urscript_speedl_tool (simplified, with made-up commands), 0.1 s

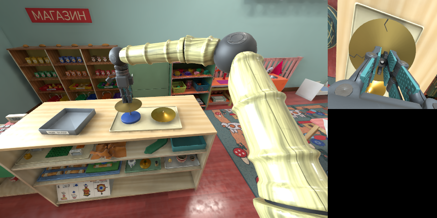R -213 352 617, 0 100 0, -7 0 100, 17. Base. Camera 501, 0 57 82, 100 0 0

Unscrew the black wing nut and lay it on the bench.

speedl(in_tool([0.000, 0.000, 0.000, -0.01, 0.00, -2.02]), a=5)
rq_move(255)
set_base([0.000, 0.000, 0.00])
